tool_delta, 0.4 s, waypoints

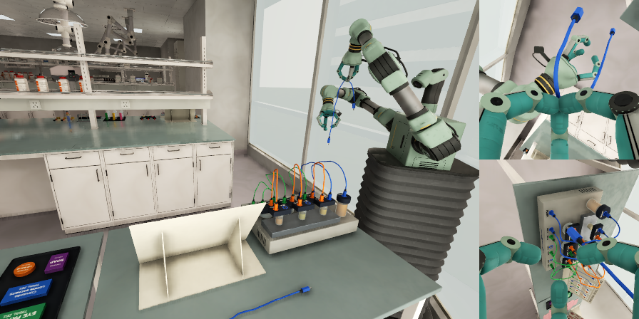R 515 259 1334, -9 84 -54, -14 -54 -83, 40, tips 0 -28 133, 24 14 133, -24 14 133. L 554 -7 1284, 8 91 41, -16 42 -89, 0, tips 0 7 133, 6 -4 133, -7 -4 133. Base. Camera 658, 1 33 94, 100 -4 0

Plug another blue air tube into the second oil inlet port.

R499499500500500500499t500500500i500500500m501499500 L500499500500500500514t500484486i478514477m522512477 B500499500
